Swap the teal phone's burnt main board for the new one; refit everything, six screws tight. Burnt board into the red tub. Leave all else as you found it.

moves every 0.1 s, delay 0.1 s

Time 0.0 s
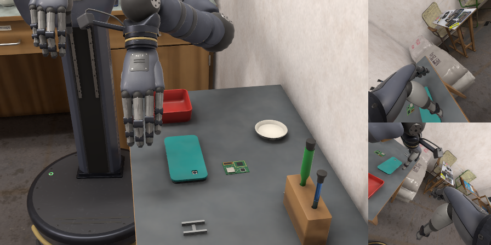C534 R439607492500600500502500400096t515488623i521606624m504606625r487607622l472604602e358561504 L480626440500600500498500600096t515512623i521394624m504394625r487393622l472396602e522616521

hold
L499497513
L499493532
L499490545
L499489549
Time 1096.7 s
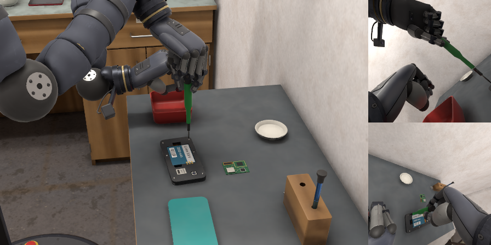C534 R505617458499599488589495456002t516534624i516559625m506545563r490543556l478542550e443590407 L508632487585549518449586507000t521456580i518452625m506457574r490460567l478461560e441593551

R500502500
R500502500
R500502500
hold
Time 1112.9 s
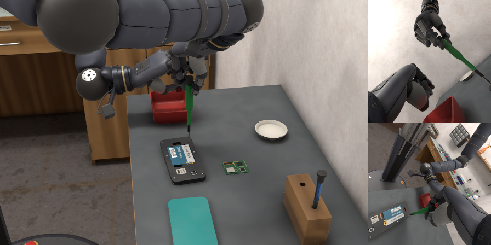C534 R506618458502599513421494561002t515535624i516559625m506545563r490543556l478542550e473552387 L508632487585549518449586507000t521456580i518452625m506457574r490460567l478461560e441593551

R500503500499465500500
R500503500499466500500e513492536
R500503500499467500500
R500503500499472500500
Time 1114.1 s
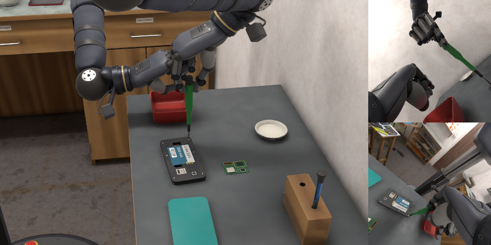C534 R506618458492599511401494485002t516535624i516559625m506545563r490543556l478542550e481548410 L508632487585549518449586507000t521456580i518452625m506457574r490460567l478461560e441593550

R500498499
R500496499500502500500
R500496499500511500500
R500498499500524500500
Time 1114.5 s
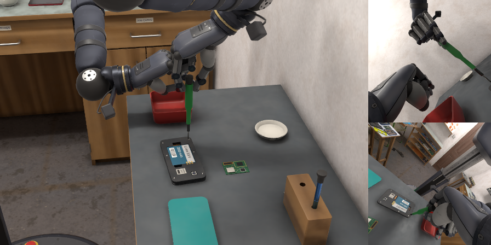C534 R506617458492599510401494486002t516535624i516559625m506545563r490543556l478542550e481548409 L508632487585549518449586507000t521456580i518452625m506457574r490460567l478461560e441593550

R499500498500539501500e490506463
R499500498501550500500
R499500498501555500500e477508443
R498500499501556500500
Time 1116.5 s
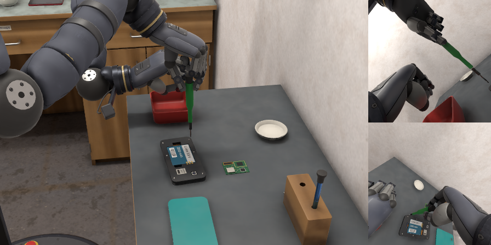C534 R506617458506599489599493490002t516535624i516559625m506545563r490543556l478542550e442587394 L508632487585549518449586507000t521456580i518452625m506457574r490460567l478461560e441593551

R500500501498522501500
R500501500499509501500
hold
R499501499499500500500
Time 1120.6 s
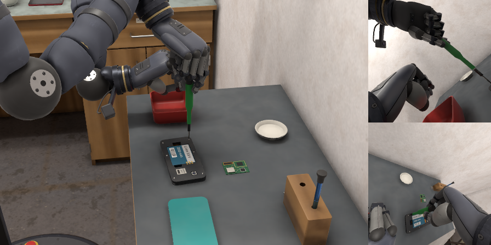C534 R506617458498599487589496455002t515535624i516559625m506545563r490543556l478542550e445589407 L508632487585549518449586507000t521456580i518452625m506457574r490460567l478461560e441593551

hold
hold
R500502500
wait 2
R499503500500499500500
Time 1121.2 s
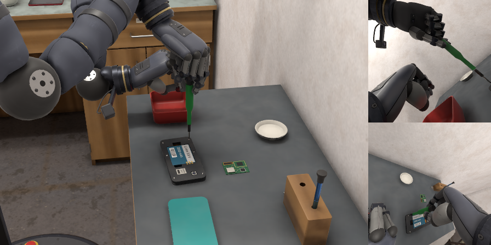C534 R506618458499599487589496455002t515535624i516559625m506545563r490543556l478542550e445589407 L508632487585549518449586507000t521456580i518452625m506457574r490460567l478461560e441593551

R499503499500493500500
R499503499500485500500
R499503499500476500500e500493470
R499503499500469501500
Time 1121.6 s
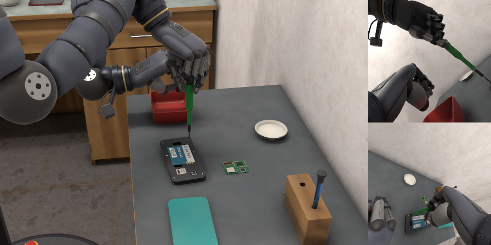C534 R506618458501599487595495469002t515535624i516559625m506545563r490543556l478542550e444589403 L508632487585549518449586507000t521456580i518452625m506457574r490460567l478461560e441593551

R499503498500465501500
R499503498500464501500
R499503499500465500500
R499503499501465500500e503477463
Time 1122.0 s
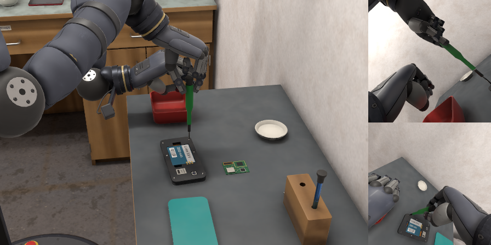C534 R506618458508599489597495525002t515535624i516559625m506545563r490543556l478542550e444582384 L508632487585549518449586507000t521456580i518452625m506457574r490460567l478461560e441593551

R499503499501465501500
R499503498500466501500
R500502498500472500500
R500502499501479500500
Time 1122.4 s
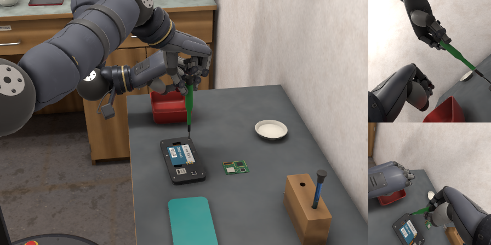C534 R506618458511599493577496563002t515535624i516559625m506545563r490543556l478542550e446574374 L508632487585549518449586507000t521456580i518452625m506457574r490460567l478461560e441593551

R499503499501489501500
R499502499500496501500
hold
hold
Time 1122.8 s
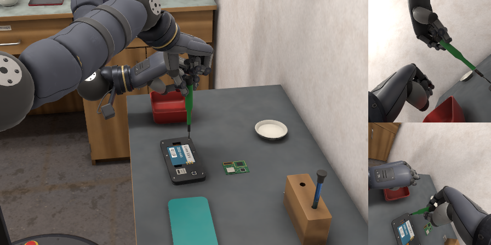C534 R505618458512599495568495574002t515535624i516559625m506545563r490543556l478542550e447569370 L508632487585549518449586507000t521456580i518452625m506457574r490460567l478461560e441593551

R500503500500493500500
R500503499500484500500
R500503498499475501500
R500503498499469501500
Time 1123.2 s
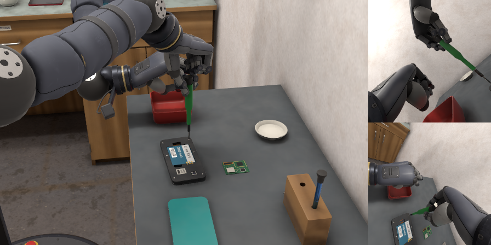C534 R505618458513599497555495583002t515535624i516559625m506545563r490543556l478542550e449567369 L508632487585549518449586507000t521456580i518452625m506457574r490460567l478461560e441593551

R501503498500466501500
R501503498500465500500
R501503498500465500500
R500503499500465501500
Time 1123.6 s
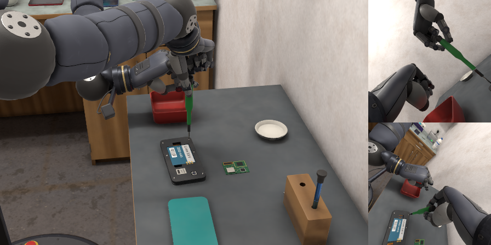C534 R506618458513599503503496600002t515535624i516559625m506545563r490543556l478542550e458555368 L508632487585549518449586507000t521456580i518452625m506457574r490460567l478461560e441593551

R500503499500464501500
R500503500501465501500
R500502500501472501500
R500502500500479500500
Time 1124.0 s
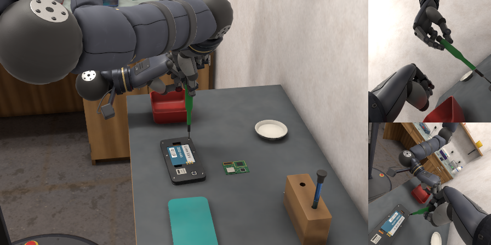C534 R506618458510599509460495592002t515535624i516559625m506545563r490543556l478542550e463555374 L508632487585549518449586507000t521456580i518452625m506457574r490460567l478461560e441593551

R500502500499488500500
hold
hold
hold
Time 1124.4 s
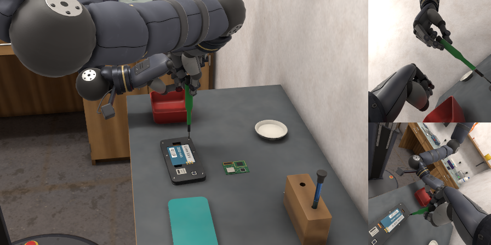C534 R506618458508599510448496585002t515535624i516559625m506545563r490543556l478542550e466555378 L508632487585549518449586507000t521456580i518452625m506457574r490460567l478461560e441593551

R500501499
R500500499
R500498499
R500496500500502500500
R500496500500510501500
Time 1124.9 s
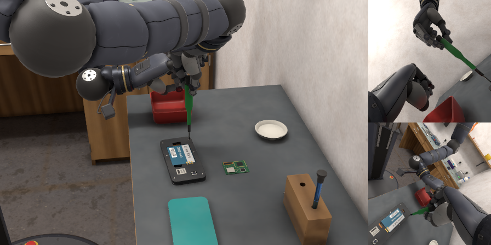C534 R506617458508599510449496586002t515535624i516559625m506545563r490543556l478542550e466555377 L508632487585549518449586507000t521456580i518452625m506457574r490460567l478461560e441593551

R500498500500521501500
R499500500500532500500t503518494e485497478
R498500500500541500500
R498500501501543500500e474514482
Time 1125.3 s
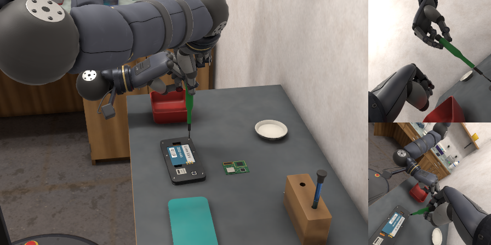C534 R506617458511599505490496599003t516534624i516559625m506545563r490543556l478542550e460554369 L508632487585549518449586507000t521456580i518452625m506457574r490460567l478461560e441593551

R498499502501542500500e466535493
R499500501500542500500e468538502
R500500501500544500500
R501500502500546499500
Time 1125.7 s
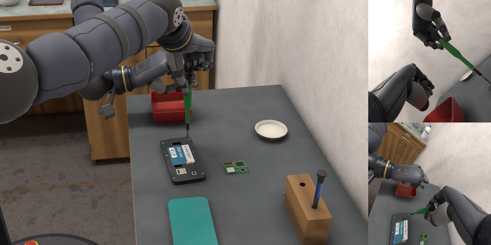C534 R505617458512599499543495590002t516534624i516559625m506545563r490543556l478542550e450565368 L508632486585549518449586507000t521456580i518452625m506457574r490460567l478461560e441593551

R501500502499548499500
R501500501499550500500
R501500501500551500500
R501500501499551500500
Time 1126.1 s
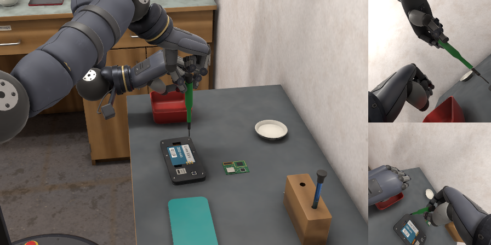C534 R505616458509599492591495541002t516534624i516559625m506545563r490543556l478542550e442579379 L508632487585549518449586507000t521456580i518452625m506457574r490460567l478461560e441593551

R500501500499551500500
R500501500499548501500e506514552
R499501501499538501500
R500500501498526501500
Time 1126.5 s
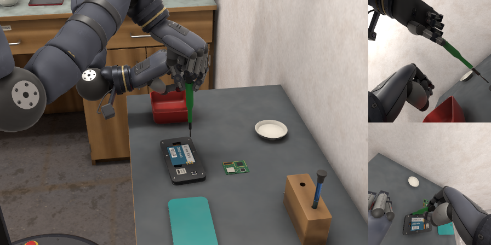C534 R506616458502599489596495472002t516534624i516559625m506545563r490543556l478542550e441590400 L508632487585549518449586507000t521456580i518452625m506457574r490460567l478461560e441593551

R499501500499514501500
R499501499
hold
R500501500
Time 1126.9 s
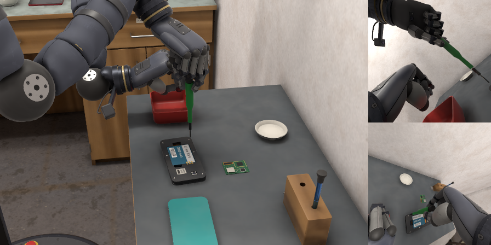C534 R505617458499599488589495455002t516534624i516559625m506545563r490543556l478542550e442591408 L508632487585549518449586507000t521456580i518452625m506457574r490460567l478461560e441593551

R500501500
hold
hold
hold
hold
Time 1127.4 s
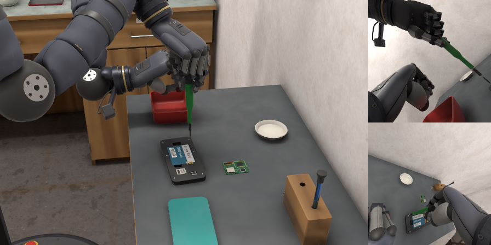C534 R505617458499599488589495455002t516534624i516559625m506545563r490543556l478542550e442591408 L508632487585549518449586507000t521456580i518452625m506457574r490460567l478461560e441593551

hold
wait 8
R500499500499500501500
hold
R500500500500500501500
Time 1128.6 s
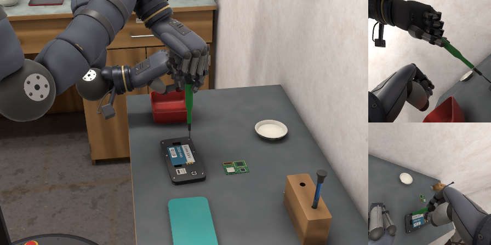C534 R505617458498599487589496455002t516534624i516559625m506545563r490543556l478542550e442591409 L508632487585549518449586507000t521456580i518452625m506457574r490460567l478461560e441593551

R500501500
hold
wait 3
R499501501
hold
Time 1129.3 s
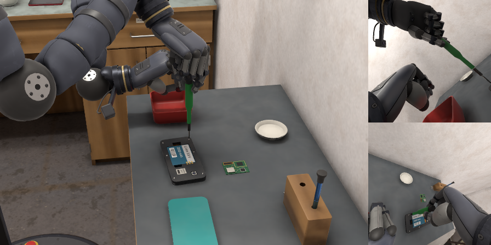C534 R505617458498599488589496455002t516534624i516559625m506545563r490543556l478542550e442591409 L508632487585549518449586507000t521456580i518452625m506457574r490460567l478461560e441593551

R500502500
hold
R500502499
hold
hold
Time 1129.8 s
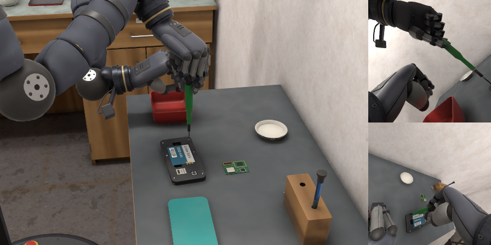C534 R505618458498599488589496455002t516535624i516559625m506545563r490543556l478542550e442591409 L508632487585549518449586507000t521456580i518452625m506457574r490460567l478461560e441593551

R500499500
R500497500
hold
R500500500
hold
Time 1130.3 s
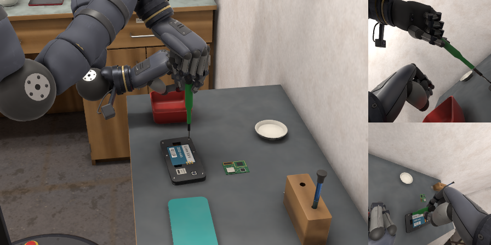C534 R505617458498599488589496455003t516534624i516559625m506545563r490543556l478542550e442591409 L508632487585549518449586507000t521456580i518452625m506457574r490460567l478461560e441593551

R499502500
R500502500
R500502500
hold
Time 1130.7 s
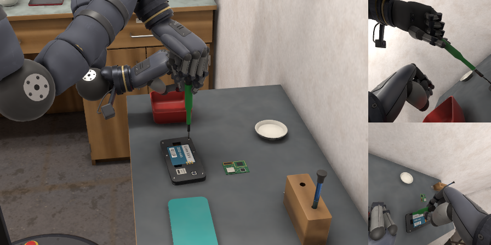C534 R505618458498599488589496455002t516535624i516559625m506545563r490543556l478542550e442591409 L508632487585549518449586507000t521456580i518452625m506457574r490460567l478461560e441593551

hold
R500499499e503498498
R500497499
Rt501518494
R500500500
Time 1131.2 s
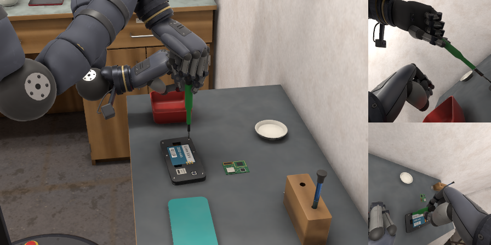C534 R505617458498599488589496455003t516534624i516559625m506545563r490543556l478542550e442590408 L508632487585549518449586507000t521456580i518452625m506457574r490460567l478461560e441593551

R500501500
R500502500
R500502500
hold
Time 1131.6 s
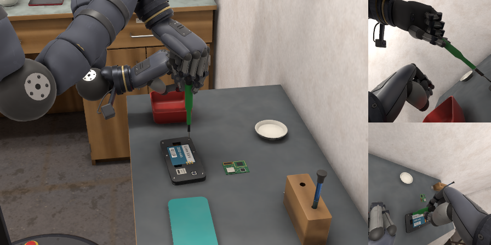C534 R505618458498599488589496455002t515534624i516559625m506545563r490543556l478542550e442590408 L508632487585549518449586507000t521456580i518452625m506457574r490460567l478461560e441593551

hold
R500499500
R500497500
R500497500
hold
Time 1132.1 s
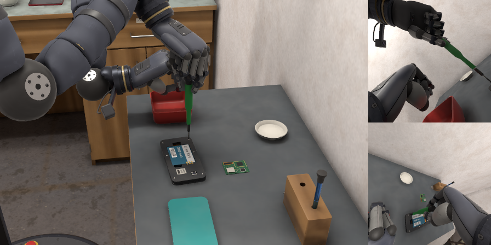C534 R505617458498599488589496455003t515534624i516559625m506545563r490543556l478542550e442590408 L508632487585549518449586507000t521456580i518452625m506457574r490460567l478461560e441593551

hold
R500499501
hold
R500500501
R500502500
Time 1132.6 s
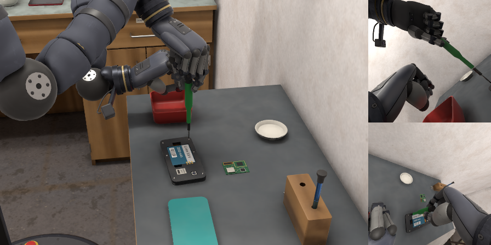C534 R505617458498599488589496455003t515534624i516559625m506545563r490543556l478542550e443590409 L508632487585549518449586507000t521456580i518452625m506457574r490460567l478461560e441593551

R500502500
R500502500
R500502500
hold
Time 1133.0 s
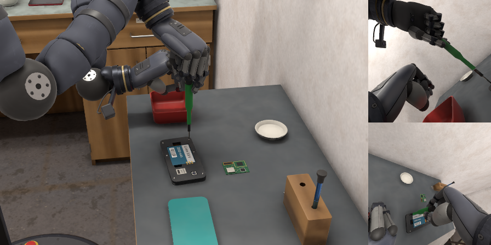C534 R505618458498599488589496455003t515534624i516559625m506545563r490543556l478542550e442590409 L508632487585549518449586507000t521456580i518452625m506457574r490460567l478461560e441593551

R499501500
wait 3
R500499500
R500497500
hold
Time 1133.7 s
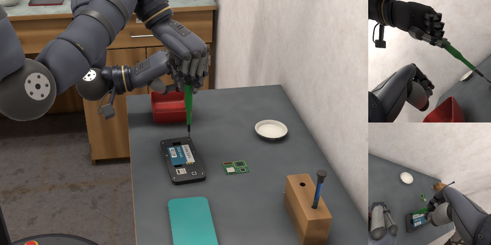C534 R505618458498599488589496455003t515534624i516559625m506545563r490543556l478542550e442591409 L508632487585549518449586507000t521456580i518452625m506457574r490460567l478461560e441593551

R500499500
R500501500
R500502500
R500502500
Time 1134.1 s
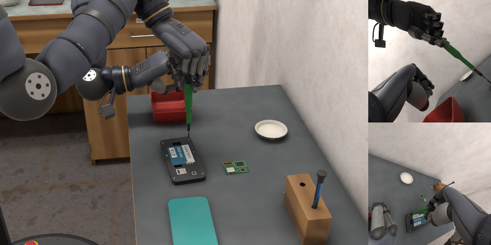C534 R505617458498599488589496455003t515534624i516559625m506545563r490543556l478542550e442591409 L508632487585549518449586507000t521456580i518452625m506457574r490460567l478461560e441593551

R500502500
hold
Rt503518493
hold
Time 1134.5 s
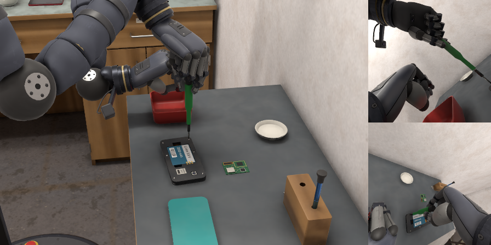C534 R505618458498599488589496455002t515534624i516559625m506545563r490543556l478542550e442591409 L508632487585549518449586507000t521456580i518452625m506457574r490460567l478461560e441593551

hold
hold
R500502500
hold
R499502499500499500500
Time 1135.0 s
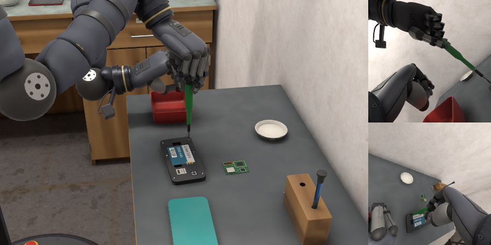C534 R505618458498599488589496455002t515535624i516559625m506545563r490543556l478542550e442591409 L508632487585549518449586507000t521456580i518452625m506457574r490460567l478461560e441593551

R499502499500493500500
R499502499500486501500
R499502499500478501500
R499502499500471500500e500492465
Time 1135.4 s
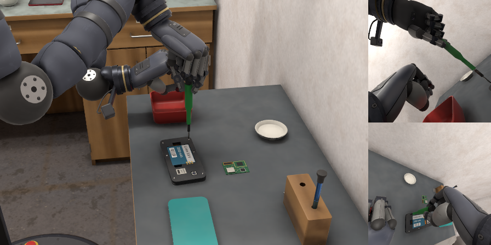C534 R505618458499599487595497468002t516535624i516559625m506545563r490543556l478542550e442590406 L508632487585549518449586507000t521456580i518452625m506457574r490460567l478461560e441593551

R499502499500468500500
R499502499500468500500
R499502499500473500500
R499502499500481500500
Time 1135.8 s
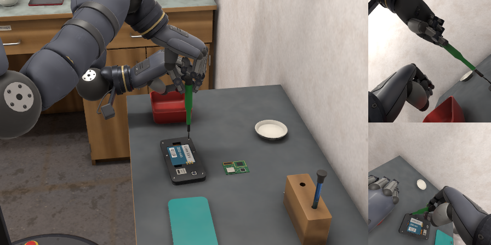C534 R505618458506599488599496516002t516535624i516559625m506545563r490543556l478542550e441585389 L508632486585549518449586507000t521456580i518452625m506457574r490460567l478461560e441593551

R500502500501490501500
R500502500501496501500
hold
hold
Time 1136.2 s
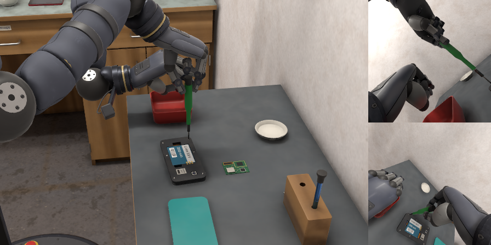C534 R505618458506599489597496525002t516535624i516559625m506545563r490543556l478542550e441584386 L508632487585549518449586507000t521456580i518452625m506457574r490460567l478461560e441593551

R499501500
R499500500
R500499500
R500498500
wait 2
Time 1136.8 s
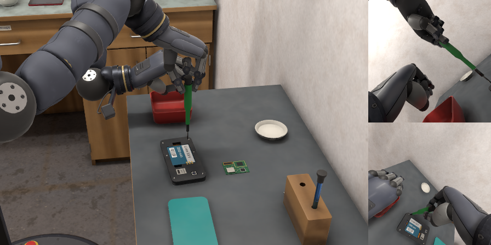C534 R505617458506599489597497525002t516535624i516559625m506545563r490543556l478542550e441584386 L508632487585549518449586507000t521456580i518452625m506457574r490460567l478461560e441593551

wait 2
R500499500
R500497500
R500496500500502500500
R501498500500510500500
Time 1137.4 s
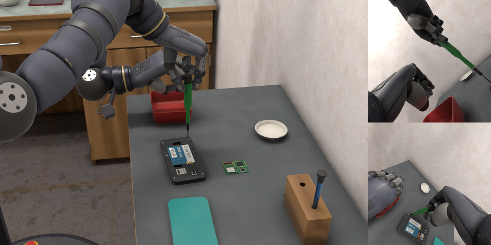C534 R505616458506599489597497525002t516535624i516559625m506545563r490543556l478542550e442584385 L508632487585549518449586507000t521456580i518452625m506457574r490460567l478461560e441593551

R502501501500520501500e501508521
R502502501500533501500
R501500501500542500500
R499500501500538500500e502511542
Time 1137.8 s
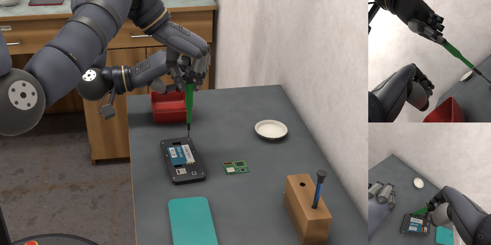C534 R506617458501599489599498489002t516535624i516559625m506545563r490543556l478542550e442587394 L508632486585549518449586507000t521456580i518452625m506457574r490460567l478461560e441593551

R499500501499528500500
R501500500499515499500
hold
R500500499500501500500
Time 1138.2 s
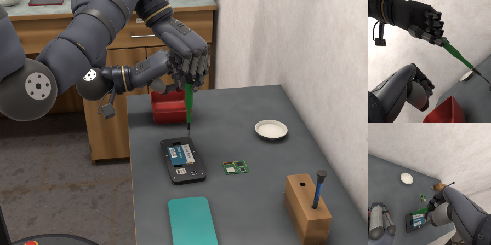C534 R505617458498599489589497455002t516535624i516559625m506545563r490543556l478542550e443590408 L508632487585549518449586507000t521456580i518452625m506457574r490460567l478461560e441593551

hold
R500501500
hold
R500500500
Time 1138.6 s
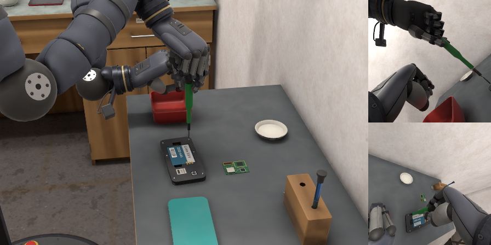C534 R505617458498599489589497455002t516535624i516559625m506545563r490543556l478542550e443590408 L508632487585549518449586507000t521456580i518452625m506457574r490460567l478461560e441593551

hold
Rt501518494
R500500500
R500501499
R500502499
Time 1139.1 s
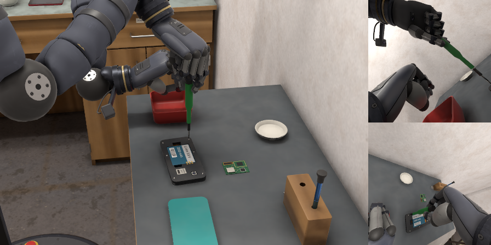C534 R505617458498599489589497455003t515534624i516559625m506545563r490543556l478542550e443590408 L508632487585549518449586507000t521456580i518452625m506457574r490460567l478461560e441593551

R500502499
R500502500
hold
hold
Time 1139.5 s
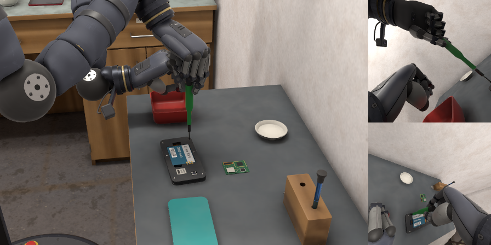C534 R506618458498599489589497455002t515535624i516559625m506545563r490543556l478542550e442590408 L508632487585549518449586507000t521456580i518452625m506457574r490460567l478461560e441593551

R499499500
R500496500
hold
hold
hold
